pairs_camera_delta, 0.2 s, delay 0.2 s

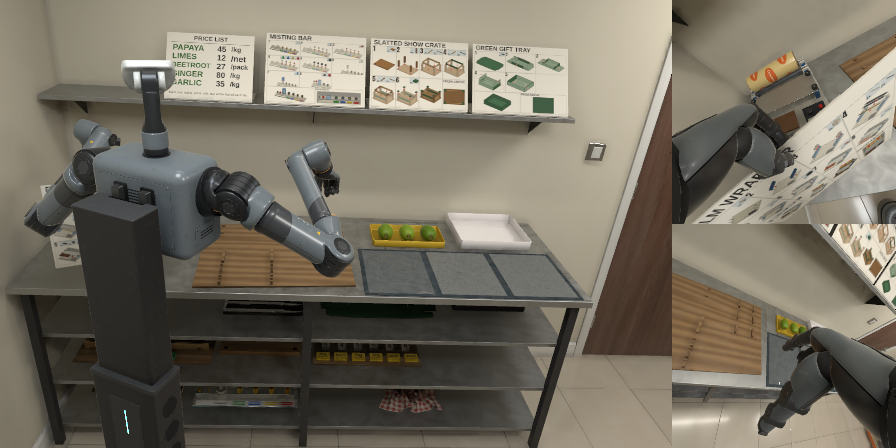R -42 -79 1774, -6 90 43, 40 -38 84, 71, tips 17 -13 122, 29 106 123, 6 44 75, -13 40 67. L -834 -146 1944, 7 97 23, 28 20 -94, 0, tips 17 -38 123, 24 -52 123, 6 -50 124, -13 -49 120. Base. Camera 1131, 6 -90 -43

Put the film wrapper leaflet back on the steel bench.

R: position x=+0 y=+0 z=+0 grip=-1 thumb thumb_x=+0 thumb_y=+1 thumb_z=+0 index index_x=+0 index_y=+0 index_z=+0 middle middle_x=+0 middle_y=+0 middle_z=+0 ring ring_x=+0 ring_y=+0 ring_z=+0 | L: position x=-34 y=+6 z=+2 rotation rx=-0.4 ry=+5.4 rz=+2.7 thumb thumb_x=+3 thumb_y=-29 thumb_z=-14 index index_x=-1 index_y=+16 index_z=-8 middle middle_x=+0 middle_y=+10 middle_z=-6 ring ring_x=+0 ring_y=+1 ring_z=+0 | base forward=+0 left=+0 turn_left=+0.0
